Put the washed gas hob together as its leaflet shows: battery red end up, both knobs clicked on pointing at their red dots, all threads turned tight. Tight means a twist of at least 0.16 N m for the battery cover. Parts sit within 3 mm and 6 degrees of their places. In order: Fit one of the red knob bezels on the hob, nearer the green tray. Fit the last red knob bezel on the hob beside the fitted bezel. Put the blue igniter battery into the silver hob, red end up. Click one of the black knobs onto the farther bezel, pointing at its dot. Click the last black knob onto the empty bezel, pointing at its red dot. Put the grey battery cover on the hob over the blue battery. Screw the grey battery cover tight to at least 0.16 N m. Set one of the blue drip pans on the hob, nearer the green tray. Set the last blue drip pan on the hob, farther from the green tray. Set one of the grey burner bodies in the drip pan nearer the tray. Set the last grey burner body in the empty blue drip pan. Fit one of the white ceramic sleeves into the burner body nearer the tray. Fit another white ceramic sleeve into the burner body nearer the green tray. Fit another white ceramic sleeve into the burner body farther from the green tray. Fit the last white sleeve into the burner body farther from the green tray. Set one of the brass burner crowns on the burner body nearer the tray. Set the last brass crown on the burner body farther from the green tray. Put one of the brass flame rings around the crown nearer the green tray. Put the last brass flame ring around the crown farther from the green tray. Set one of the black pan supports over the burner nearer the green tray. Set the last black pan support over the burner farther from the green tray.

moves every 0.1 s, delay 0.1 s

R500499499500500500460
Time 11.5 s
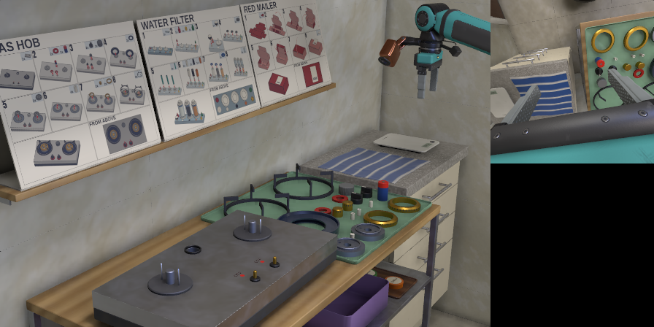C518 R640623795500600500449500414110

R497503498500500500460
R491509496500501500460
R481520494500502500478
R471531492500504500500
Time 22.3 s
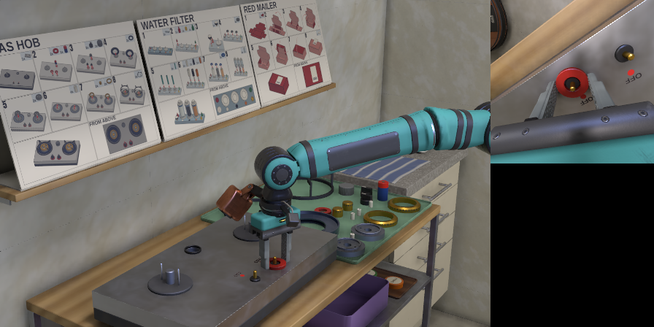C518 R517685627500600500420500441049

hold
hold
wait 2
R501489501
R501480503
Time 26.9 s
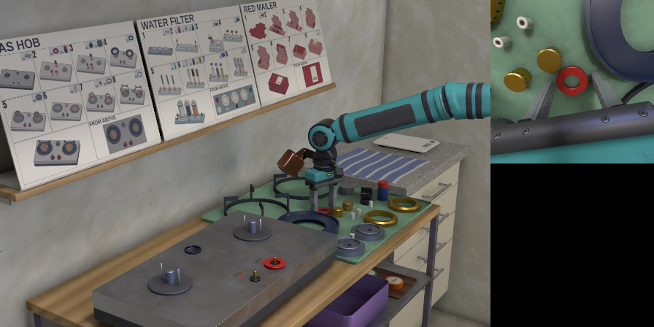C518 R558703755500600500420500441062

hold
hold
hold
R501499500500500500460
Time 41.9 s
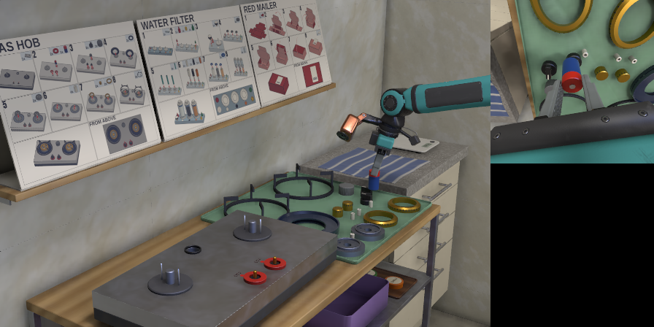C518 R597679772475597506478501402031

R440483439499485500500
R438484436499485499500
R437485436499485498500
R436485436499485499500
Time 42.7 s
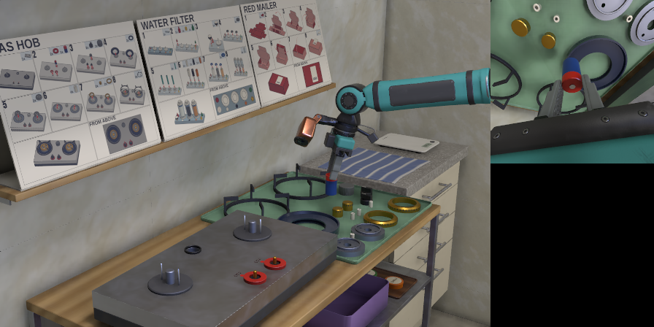C518 R559670735477597498510500401031

R433485439499482502500
R434484439499482502500
R434483439499482502500
R434482439499482502500
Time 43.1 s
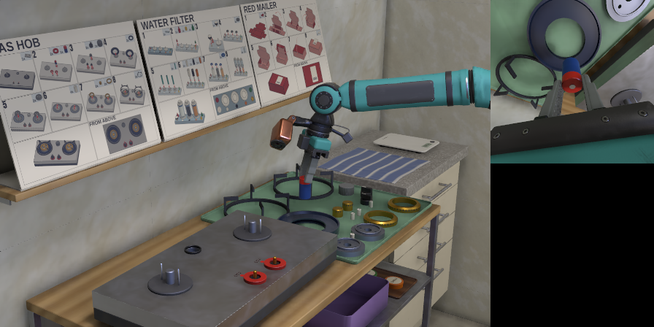C518 R538666717476597493529500404031

R435481439499483502500
R436481438499484502500
R436482438499485501500
R437484438499485501500
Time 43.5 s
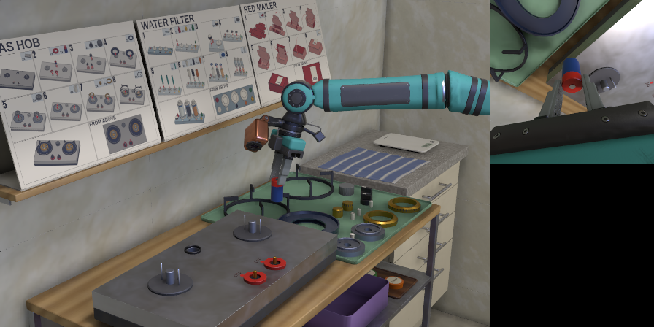C518 R516660696477597488547501412031

R437488437499485501500
R438493437499485500500
R438499436500485500500
R439506437500486500500
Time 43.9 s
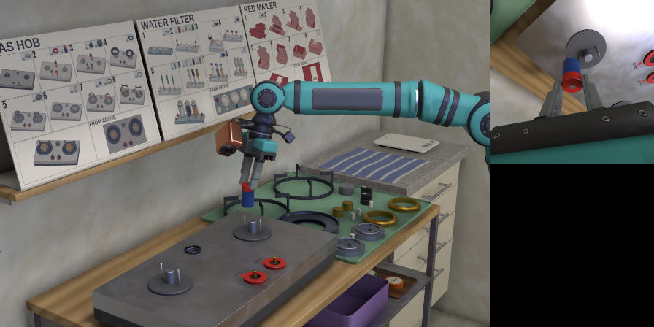C518 R499657679479597485559500419031

R441513438500486500500
R447518442500486500500
R453521447500487500500
R460521455500489500500
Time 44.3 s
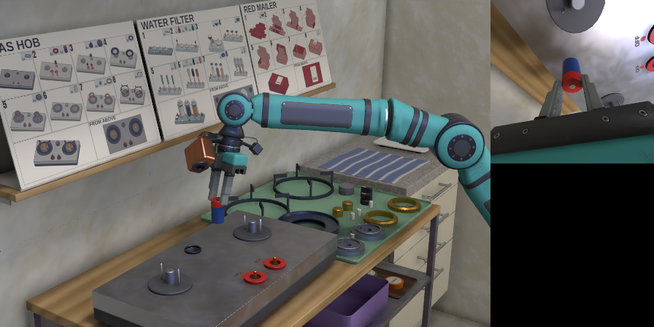C518 R481661660482597483570500429031

R467520462500491500500
R475517470500492500500
R481514477500494500500
R489508486
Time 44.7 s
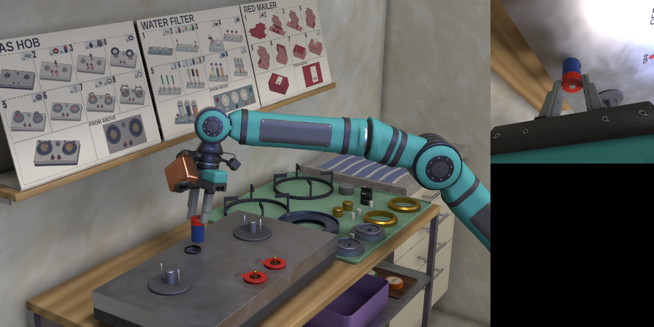C518 R470668649484597481577500436031

hold
R499500498
hold
hold
hold
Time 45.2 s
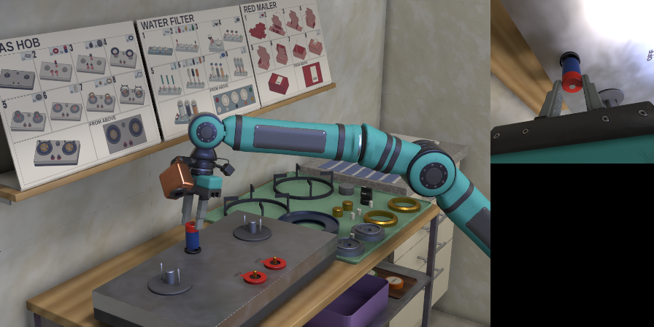C518 R468670646485597481579500438031

hold
R502497501
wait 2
R502499502
R502501502
R502503502
R502504501
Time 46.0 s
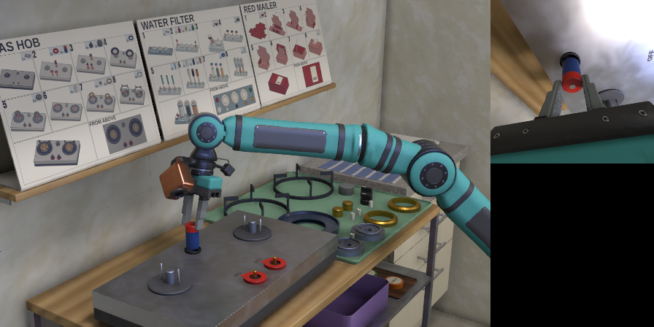C518 R468670646485597481579500438031

R502505501
R502505500
R502505500
R501505500
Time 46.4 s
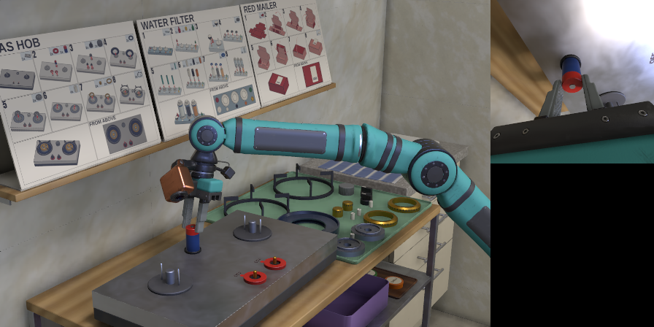C518 R468672647485597481579500438031

R501505501
R501505501
R501506501
R502505500
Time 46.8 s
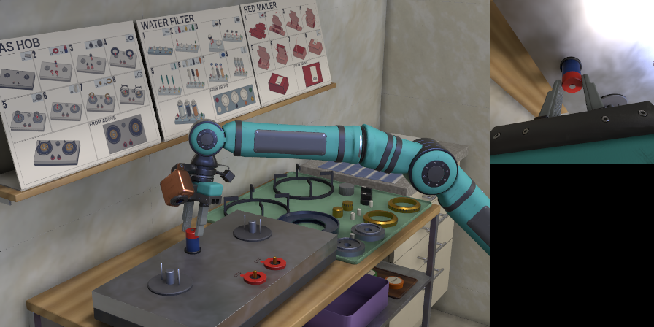C518 R468674647485597481579500438031

R502506500
R502505500
R501505500
R501505500
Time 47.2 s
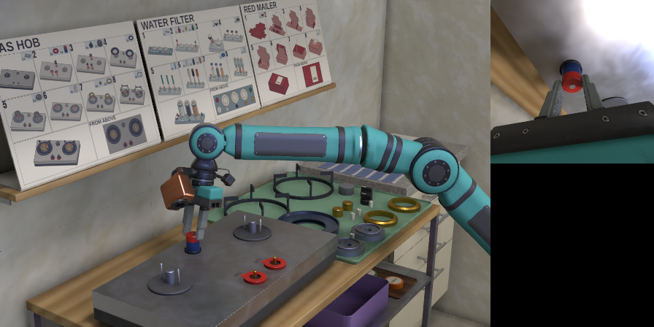C518 R468677647485597481579500438031

R501505501
R502506501
R502505501
R502505500
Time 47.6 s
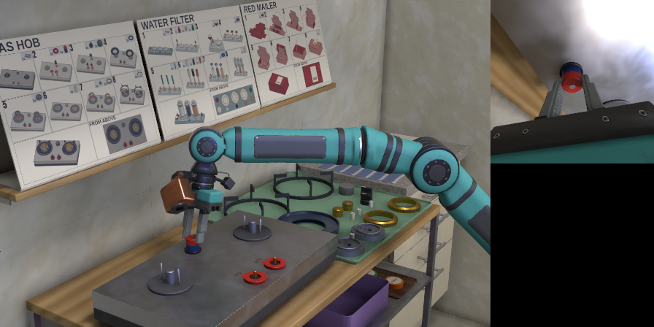C518 R468679647485597481579500438031

R501505500
R501505500
R501504500
R502503501
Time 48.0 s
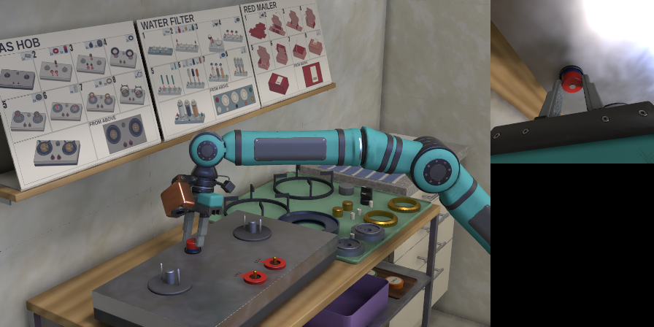C518 R468681647485597481579500438031

R502501501
hold
R501499500
R501498500
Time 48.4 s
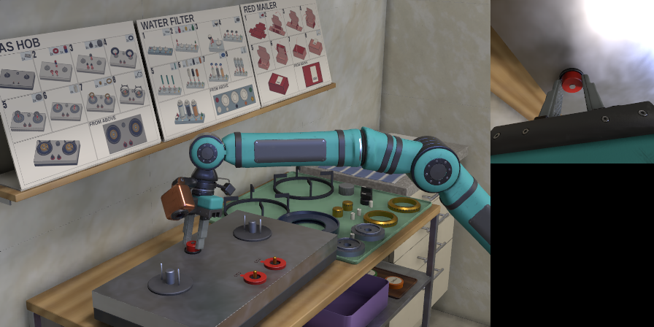C518 R468683647485597481579500438031

hold
hold
R502498500500500500510
hold
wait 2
